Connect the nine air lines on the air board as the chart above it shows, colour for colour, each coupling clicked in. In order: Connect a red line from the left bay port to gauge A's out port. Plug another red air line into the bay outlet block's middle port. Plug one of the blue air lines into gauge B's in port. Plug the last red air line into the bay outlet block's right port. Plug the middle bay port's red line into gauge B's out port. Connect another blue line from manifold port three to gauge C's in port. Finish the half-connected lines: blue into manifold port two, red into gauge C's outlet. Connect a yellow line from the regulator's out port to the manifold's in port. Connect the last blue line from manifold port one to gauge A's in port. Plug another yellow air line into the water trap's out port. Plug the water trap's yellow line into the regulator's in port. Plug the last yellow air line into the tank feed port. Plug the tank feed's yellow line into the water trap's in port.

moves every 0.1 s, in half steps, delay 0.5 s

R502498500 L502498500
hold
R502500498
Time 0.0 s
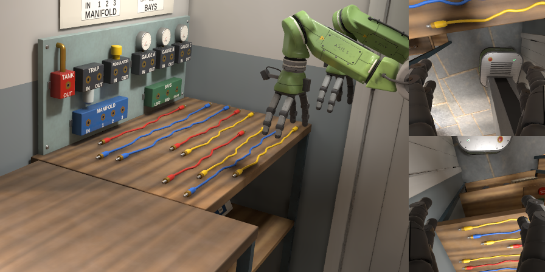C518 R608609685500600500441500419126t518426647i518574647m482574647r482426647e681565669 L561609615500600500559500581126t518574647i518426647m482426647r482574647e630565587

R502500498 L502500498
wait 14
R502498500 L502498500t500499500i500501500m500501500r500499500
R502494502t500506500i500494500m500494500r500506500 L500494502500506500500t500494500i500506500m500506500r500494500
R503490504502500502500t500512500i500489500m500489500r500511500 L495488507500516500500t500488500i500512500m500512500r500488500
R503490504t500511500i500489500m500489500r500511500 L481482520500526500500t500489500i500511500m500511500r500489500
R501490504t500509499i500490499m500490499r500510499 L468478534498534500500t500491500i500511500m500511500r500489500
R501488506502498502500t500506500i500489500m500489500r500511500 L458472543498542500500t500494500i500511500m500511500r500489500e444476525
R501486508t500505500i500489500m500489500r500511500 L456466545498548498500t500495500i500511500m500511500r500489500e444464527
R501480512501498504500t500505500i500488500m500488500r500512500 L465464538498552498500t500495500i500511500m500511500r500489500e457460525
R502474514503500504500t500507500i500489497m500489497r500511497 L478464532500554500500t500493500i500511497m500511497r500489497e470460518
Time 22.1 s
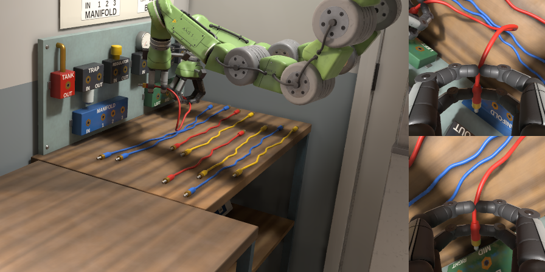C518 R493631721493600494423491437000t518491630i518506630m482509628r482486629e567578693 L473607683501594534497534406000t519510630i518495630m482489629r482512628e532570616

R485500492500488502500 L495494524504512499500
R486500496500496500500 L494498513t499480485
R492500499 L495498505
R498498500 Li500528475
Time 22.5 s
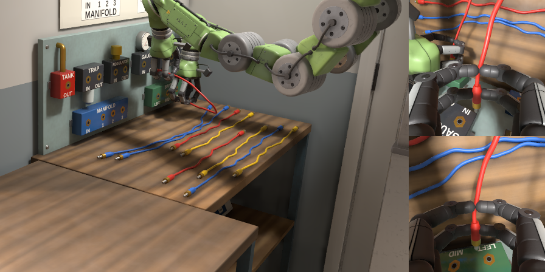C518 R491630718495599491448490415000t518491630i518506630m482509628r482486629e565578693 L478600692516590540466543416000t519510630i518495630m482489629r482512628e528564620

hold
hold
hold
hold
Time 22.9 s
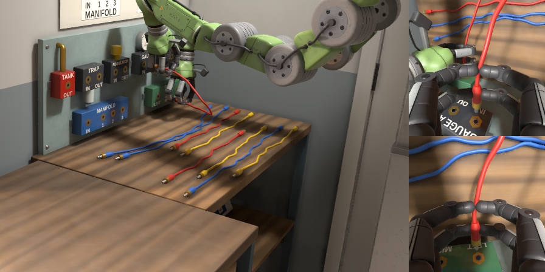C518 R487630718495599490456489411000t518491630i518506630m482509628r482486629e562575694 L477599696521589540459545421000t518510630i518495630m482489629r482512628e524558624

R490498501 Lt501480486
R479498503502500498500
R479498503
R485498504
R489496507
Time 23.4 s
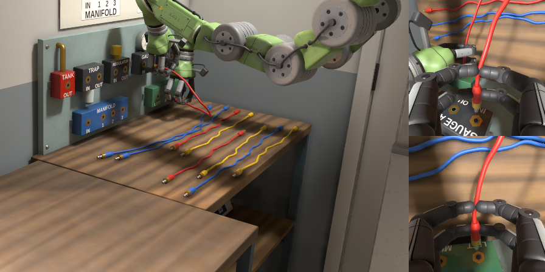C518 R487630718495599490455489411000t518491630i518506630m482509628r482486629e562575694 L477599696520589541459545421000t518510630i518495630m482489629r482512628e524558624

R491496505
R496496501
hold
hold
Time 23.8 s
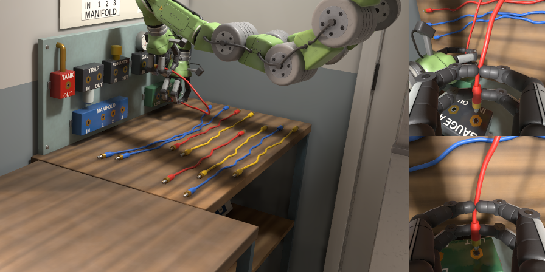C518 R483631719496599491455490411000t518491630i518506630m482509628r482486629e557570695 L477599696520589541459545421000t518509630i518495630m482489629r482512628e524558624

hold
R494494503
R485492506
R481488508
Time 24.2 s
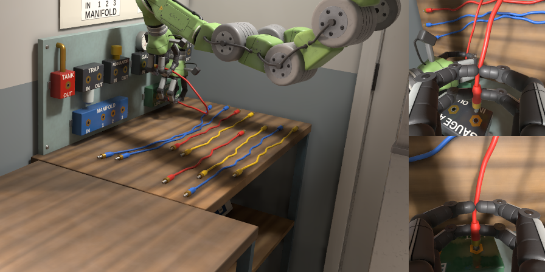C518 R481631720496599491455490411000t518491630i518506630m482509628r482486629e555568696 L477599696520589541459545421000t518509630i518495630m482489629r482512628e524558624

R481490508
R483490508
Rm500475481
R494492503
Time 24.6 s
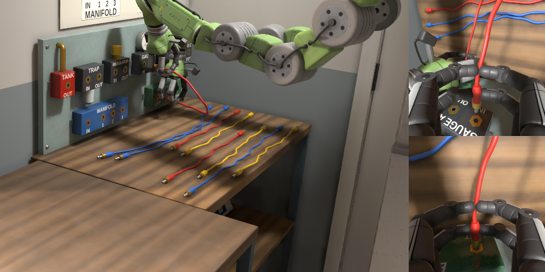C518 R480630721496599491455490411000t518491630i518506630m482509628r482486629e554565697 L477599696520589541459545421000t518509630i518495630m482489629r482512628e524558624

R498492500
R502496498
R509498495
hold
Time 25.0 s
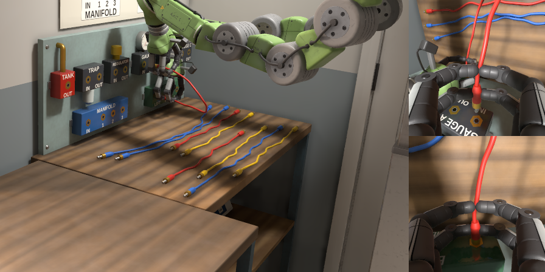C518 R478630721497599490455490411000t518491630i518506630m482509628r482486629e551560698 L478598696520589541459545421000t518509630i518495630m482489629r482512628e524558624

hold
R502496498
R500496500
hold
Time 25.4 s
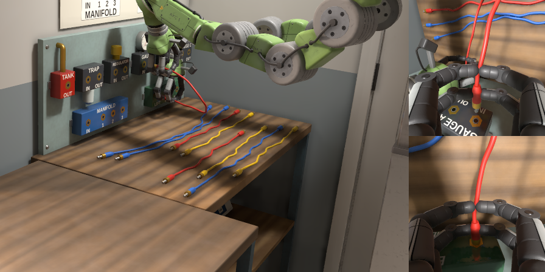C518 R479630721496600491455490411000t518491630i518506630m482509628r482486629e552563697 L477599696520589541459545421000t518509630i518495630m482489629r482512628e524558624

hold
hold
R502496498t500517487i500474479m500477484r500526482
Rt500507494i500488490m500489493r500515491
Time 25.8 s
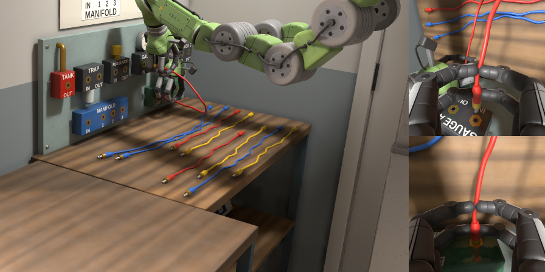C518 R479630721496599491455490411000t518491630i518506630m482509628r482486629e553563697 L477599696520589541459545421000t518509630i518495630m482489629r482512628e524558624

Rt500495500i500506499m500504501r500501500
Rt500491501i500513501m500510503r500495502
Rt500490501i500514501m500510502r500495501
Rt500493501i500509501m500508502r500495501
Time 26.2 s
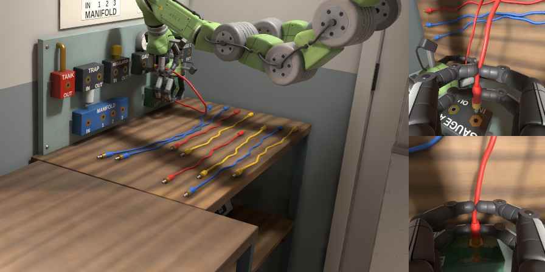C518 R479630721496599491455490411000t518491630i518506630m482509628r482486629e553563697 L477599696520589541459545421000t518509630i518495630m482489629r482512628e524558624

R504494497t500498500i500503500m500503500r500498500
R508486497m500499500
R519476494t500501500m500499500r500501500
R531466492
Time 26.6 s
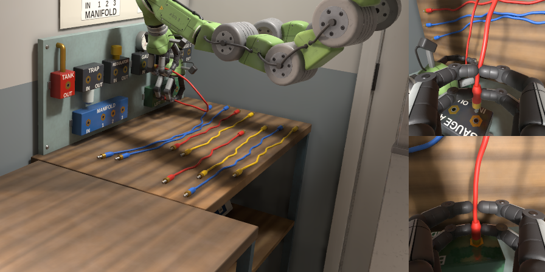C518 R479630722496599491455490411009t518486630i518511629m482513629r482484630e553563697 L477599696520589541459545421000t518509630i518495631m482489629r482512628e524558624

R544462505500508500500
R554462523502520498500
R565470528502536498500
R573480527504550497500
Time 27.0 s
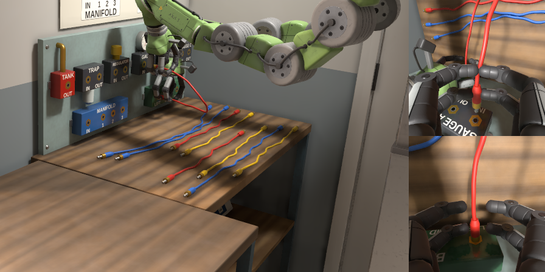C518 R479628721496599491455490411023t518480630i518520630m482519630r482480631e554564697 L477599696520589541459545421000t518509630i518495631m482489629r482512628e524558624

R574494523505560495500
R574504521505566495500
R574514521505566493500
R573520525505566493500
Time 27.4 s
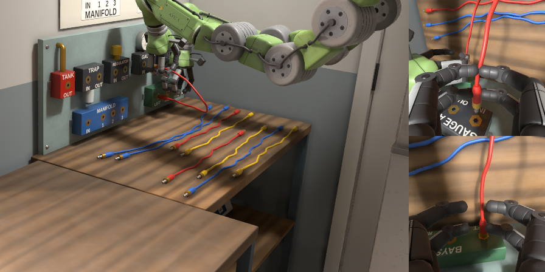C518 R488621724495600493446491416023t518481630i518520630m482519631r482481631e563570696 L477599696520589541459545421000t518509630i518495631m482489629r482512628e524558624

R575524531503568492500
R576524534503568492500
R578524536501566492500
R576524536501564492500
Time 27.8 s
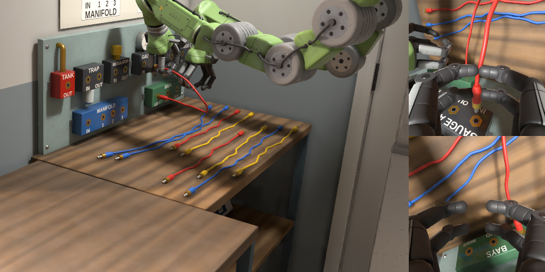C518 R504620729495600499415495448023t518481630i518520630m482519631r482481631e575575694 L477599696520589540459545421000t518509630i518495631m482489629r482512628e524558624

R569522531501558492500
R559518525501550492500
R542512519501536494500
R525506509500522496500
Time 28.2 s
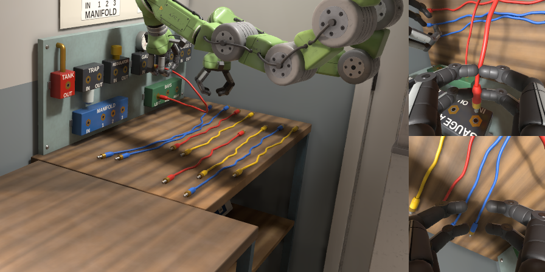C518 R520625736500600503400500496023t518481630i518520630m482519631r482481631e585578693 L477599696520589540459545421000t518509630i518495631m482489629r482512628e524558624

R512502503
hold
hold
R500498496500500500500
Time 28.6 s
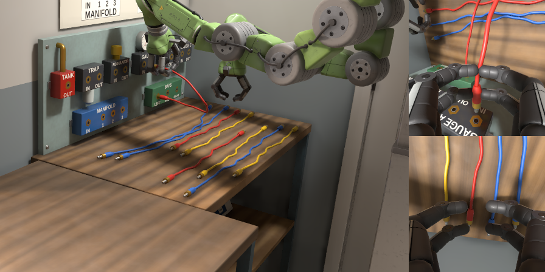C518 R533630742505600502406505533023t518481630i518520630m482519631r482481631e590578694 L477599697520589541459545421000t518509630i518495631m482489629r482512628e524558624

hold
R500500496
R497512490500500504500
R494530481499502508500
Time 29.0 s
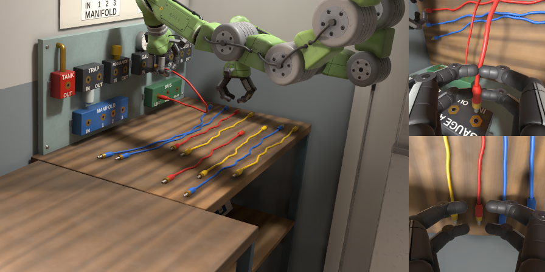C518 R536631744507600501410506542023t518481630i518520630m482519631r482481631e591578694 L477599697520589541459545421000t518509630i518495631m482489629r482512628e524558624

R493546477499502510500
R493550479499502510500
R497540492
R505526507
R510512515
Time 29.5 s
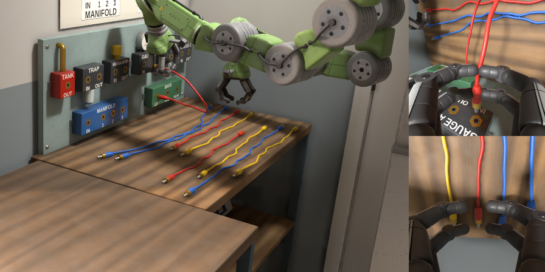C518 R535634742505600500410504543023t518481630i518520630m482519631r482481631e592580693 L477599697520589540459545421000t518509630i518495631m482489629r482512628e524558624

R512504520
R508504513
R505504505
hold
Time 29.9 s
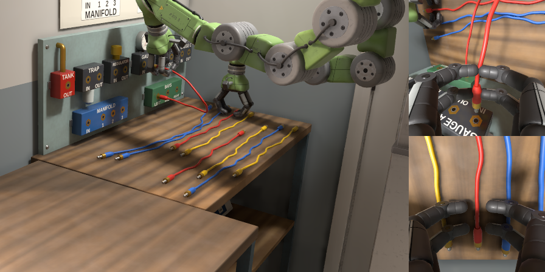C518 R534643740501600500410501544023t518481630i518520630m482519631r482481631e594585692 L477599696520589541459545421000t518509630i518495631m482489629r482512628e524558624

hold
hold
Ri500499501r500499501
R502502498
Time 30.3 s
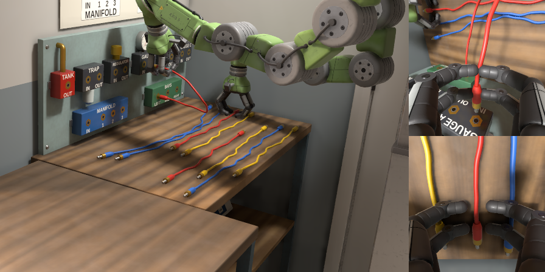C518 R536644744500600500410500543023t518481630i518520630m482519630r482482630e594586693 L477599696520589541459545421000t518509630i518495631m482489629r482512628e524558624

Rt500500501
Rm500500501
hold
Rr500498500
hold
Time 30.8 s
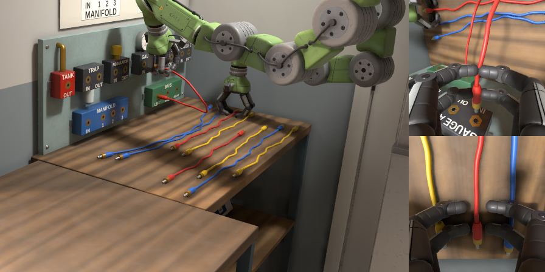C518 R536644744500600500410500543022t518481630i518519630m482519630r482482630e594586693 L477599696520589541459545421000t518509630i518495631m482489629r482512628e524558624

hold
Rr500500501
Rr500501500
hold
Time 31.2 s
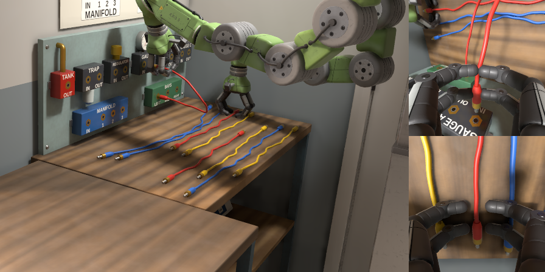C518 R536644744500600500410500543022t518481631i518519631m482519631r482481631e594586693 L477599696520589541459545421000t518509630i518495631m482489629r482512628e524558624

hold
Rt500502500i500498500m500498500r500502500
Rt500505500i500495500m500495500r500505500
Ri500495500r500505500
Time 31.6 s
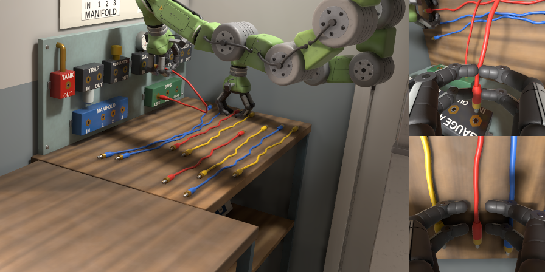C518 R536644744500600500410500543022t518481631i518519631m482519631r482480631e594586693 L477599696520589541459545421000t518509630i518495631m482489629r482512628e524558624

Rt500504500i500495500m500495500r500505500
Rt500503500i500495500m500495500r500505500
Ri500495500m500500501r500500501
Rt500503500i500495500m500501500
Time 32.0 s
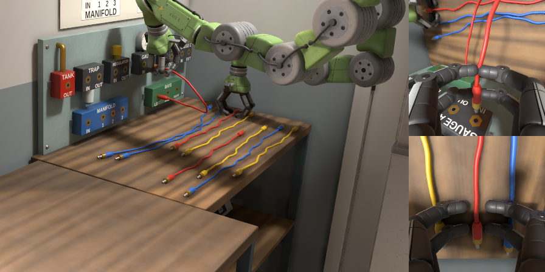C518 R536644744500600500410500543020t518482631i518518631m482518631r482482631e594586693 L477599696520589541459545421000t518509630i518495631m482489629r482512628e524558624

Rt500504500i500495500r500499500
Rt500504500i500495500
Rt500504500i500495500
Rt500502498i500495497m500495498r500505498
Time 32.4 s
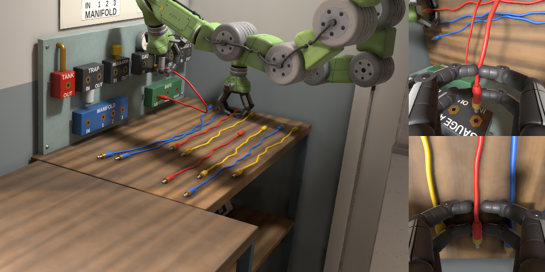C518 R536644744500600500410500543008t518487631i518511630m482514631r482486631e594586693 L477599696520589541459545421000t518509630i518495631m482489629r482512628e524558624

Rt500510492i500484488m500483490r500517490
Rt500517487i500474479m500474482r500526481
Rt500519485i500472476m500472478r500528478
Ri500472477m500473480
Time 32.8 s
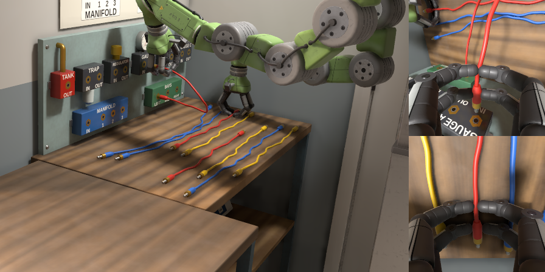C518 R536644744500600500410500543003t518490631i518509631m482515631r482485631e594585693 L477599696520589541459545421000t518509630i518495631m482489629r482512628e524558624

hold
Rt500518487i500472478
hold
hold
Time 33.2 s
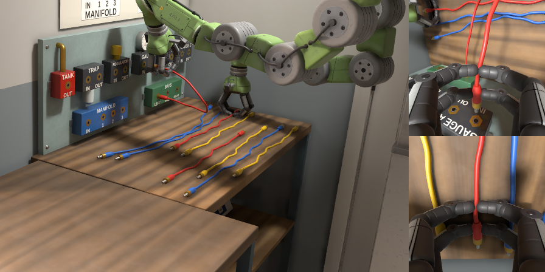C518 R536645744500600500410500543000t518491629i518507629m482511629r482488629e594586693 L477599697520589540459545421000t518509630i518495631m482489629r482512628e524558624

R500490498 L504498499
R500478498 L506498501502502500500
R498462498500496500500i500472477 L508498503
R495450495500490500500r500529479 L508498503
R483446492500478500500 L511498505502500500500
R469452486500464500500t500519486 L515498508
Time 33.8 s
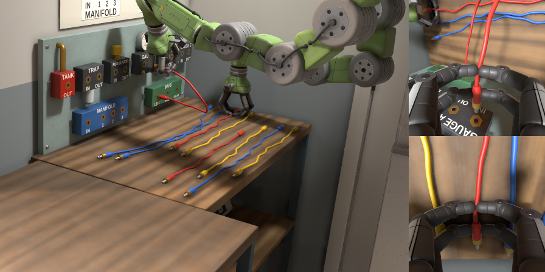C518 R536645744500600500410500543000t518492629i518507629m482511628r482488629e594586693 L477599697520589540459545421000t518509630i518495631m482489629r482512628e524558624

R458462483500448500500 L517498512504500500500
R448470477500436500500 L517498512
R444474477500432500500 L517500512504500500500
R444476477500432500500 L514498514504500500500
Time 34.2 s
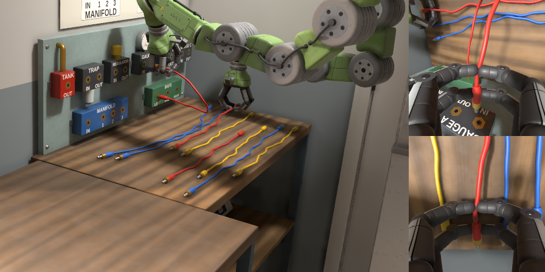C518 R535636743500600500408500538000t518492629i518507629m482511628r482488629e593581694 L478599698521589541458546421000t518509629i518494631m482489629r482512628e525559624

R444476477500432502500e455492507 L514498514504500500500e500498504
R444476477500432502500 L512498514504500500500
R446474479500432502500 L509500509
R448476481500432502500 L503498504502500502500
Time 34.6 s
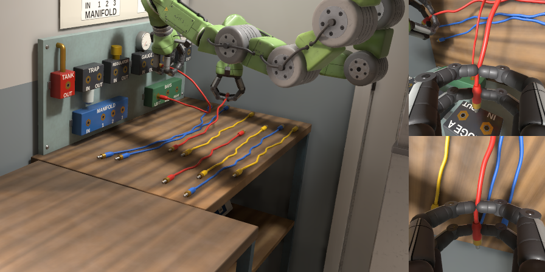C518 R525629740500600500400500498000t518492629i518507629m482511628r482488629e585577695 L482599701520588543458547422000t518509629i518494631m482489629r482512628e527561625

R454490484500436500500 L498500500502500500500
R457502487500442500500 L496500498502500500500
R463520489500454502500 L496500500
R469532492502470502500 L498500504
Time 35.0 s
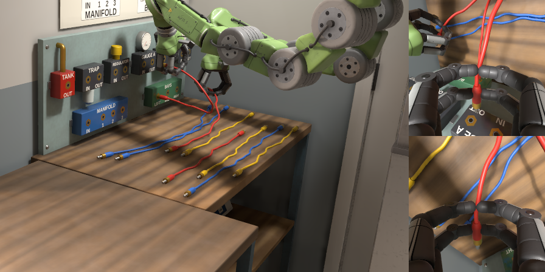C518 R512624736500600500414500449000t518492629i518507629m482511628r482488629e576575696 L484599704520587545458549424000t518509629i518494631m482489629r482512628e528561626

R475534493502486502500 L501498508
R478526495 L503498510
R484514498 L503500506
R490504501500500502500 L502498502
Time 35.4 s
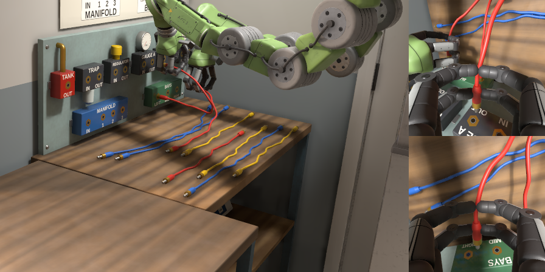C518 R501623733501600499446500416000t518492629i518507630m482511628r482488629e568573697 L483599705519587546458550424000t518509629i518494631m482489629r482512628e528561626

hold
hold
hold
hold
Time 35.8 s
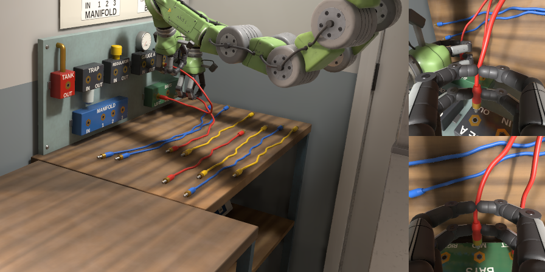C518 R495630732501600499455500411000t518492629i518507630m482511628r482488629e564573698 L483599707520587546458550424000t518509629i518494631m482489629r482512628e527560627

hold
L500498496
hold
L502498496
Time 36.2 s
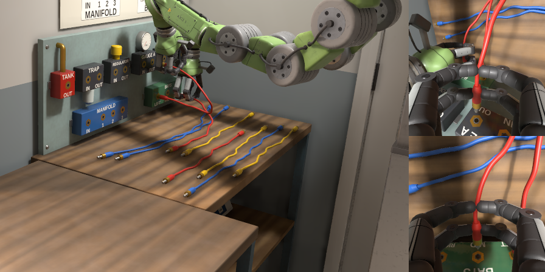C518 R494630733500600499455499411000t518492629i518507630m482511628r482488629e564573698 L483599708519587546458550424000t518509629i518494631m482489629r482512628e527560627

hold
hold
R494498501502502500500 L491496505500498498500
R483496504 L480496512
R481496506502502498500 L479496509498500498500
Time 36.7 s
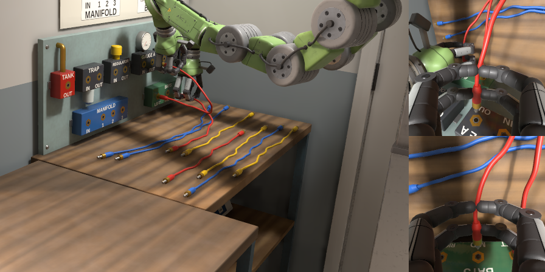C518 R494630733500600499455499411000t518492629i518507630m482511628r482488629e564573698 L482599708519587546458550424000t518509629i518494631m482489629r482512628e527560627

R485496506 L483498506i500529474
R487496504 L487496504
R492496503e487472508 L490496503
R496496501
hold
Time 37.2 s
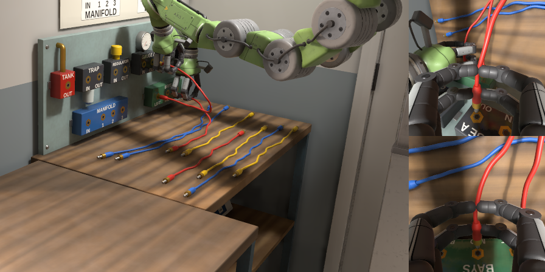C518 R492630734500600500454500411000t518492629i518507630m482511628r482488629e562571699 L480599710520586546459550424000t518509629i518494631m482489629r482512628e525557629

hold
L500498498
hold
hold
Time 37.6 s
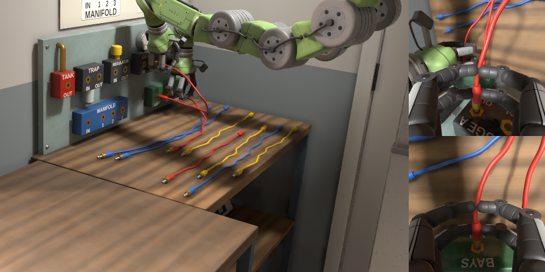C518 R489630735501600500454501411000t518492629i518507630m482511628r482488629e558565700 L476599711521587545459550424000t518509629i518494631m482489629r482512628e521551631

R494496501 L494494501
R485496506 L485492506
R479494509 L479492509
R479494509 L479492507
R479492507 L479492505r500473481
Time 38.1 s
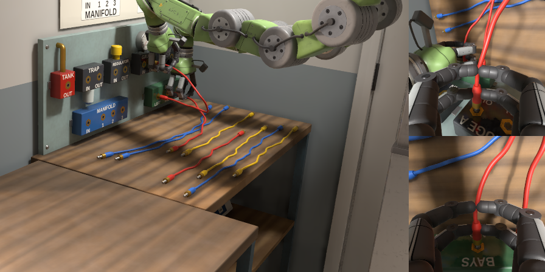C518 R489630735501600500454501411000t518492629i518507630m482511628r482488629e558565700 L476599711521587545459550424000t518509629i518494631m482489629r482512628e521551631

R483494506500500502500 Lr500473480
R492496503 L492496503
R496496501 L496496501e507520495
R500498498 L502498498
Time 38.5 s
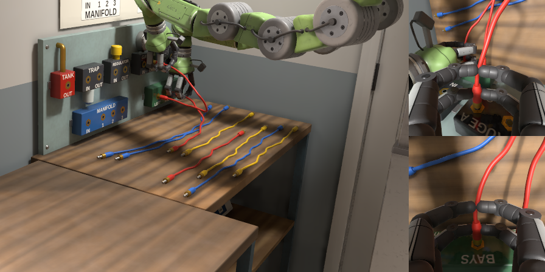C518 R487630736501600500454501411000t518492629i518507630m482511628r482488629e554560702 L475598712521587545459550423000t518509630i518494631m482489629r482512628e518544633

R507500495 L507500495
L507500495
hold
R502496498 L502498496
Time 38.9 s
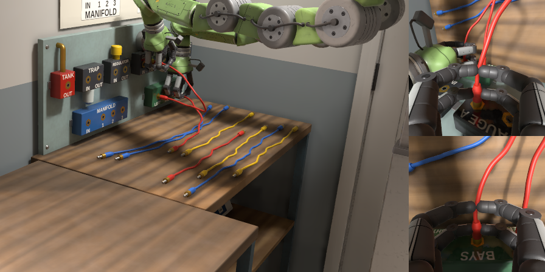C518 R486630736501600500454501411000t518492629i518507630m482511628r482488629e554559702 L474598712521587545459550423000t518509630i518494631m482489629r482513629e518545633

R498496500 L498496498
hold
hold
L500498498
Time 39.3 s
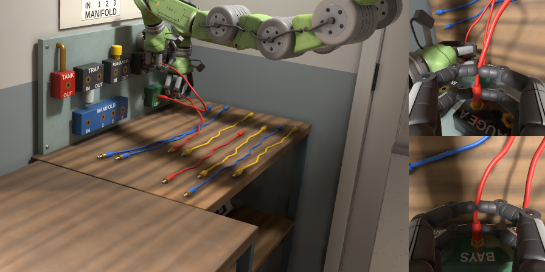C518 R486630736500600500454501411000t518492629i518507630m482511628r482488629e556562701 L474599712520587546459550424000t518509630i518494631m482489629r482512629e520549632

hold
Rt500518486r500528479 Lr500473481
Rt500512491i500479485m500480488r500522486 Lt500487490i500520482m500520486r500480487
R502498498t500500498i500497496m500495497r500507496 L502498498t500500498i500502494m500505497r500494497
